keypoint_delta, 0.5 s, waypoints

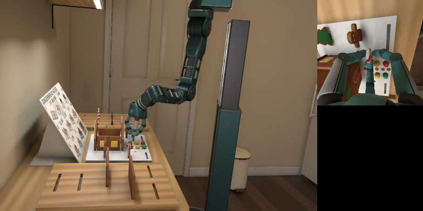R -90 453 1325, -15 98 12, 88 19 -43, 18, tips 0 -17 153, 15 9 153, -15 9 152. Base. Camera 513, 2 22 97, 100 -7 0

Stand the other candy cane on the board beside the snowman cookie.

R500483500496499502504501498t500498500i502501500m499501500 B500500500
